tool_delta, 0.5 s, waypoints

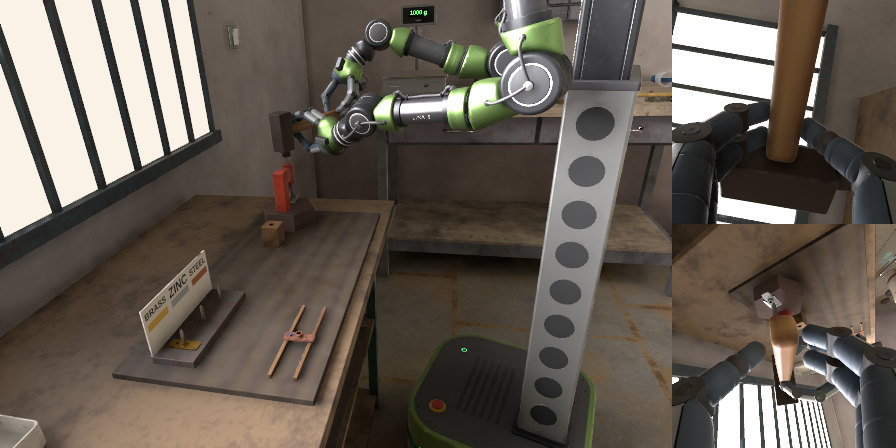R -16 237 1265, -34 77 -54, 78 -8 -61, 29, tips 0 -24 145, 12 23 146, -12 23 146. L -112 254 1149, -74 -8 66, -2 99 10, 19, tips 0 19 144, 12 -17 146, -12 -17 146. Base. Camera 1300, -2 42 91, 100 6 0

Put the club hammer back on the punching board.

R482507444500500500501t500500500i500500500m500500500 L493482505492509499485t500470484i500525489m500525489 B500500500
